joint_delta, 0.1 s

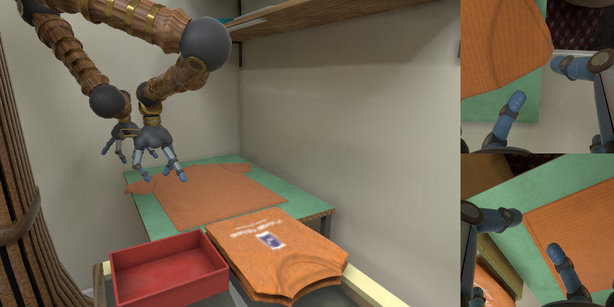R joints 37 71 -126 128 52 -77 79, 381 -70 1026, 0 0 -100, 92 40 0, 53, tips 0 -40 178, 144 0 159, 0 33 177, -144 0 159. L joints -64 50 133 130 -34 -91 -34, 332 368 980, 0 0 -100, -67 -74 0, 54, tips 0 37 179, 146 0 158, 0 -37 179, -146 0 157. Torso joints 622. Base. Camera 207 -1065 1377, 40 87 -28, 90 -43 -3

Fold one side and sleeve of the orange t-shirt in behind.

R488521489488509531417496t500506499i499500501m500495498r501500501 L516514501500495514538501t500500500i500500501m500500500r499500500
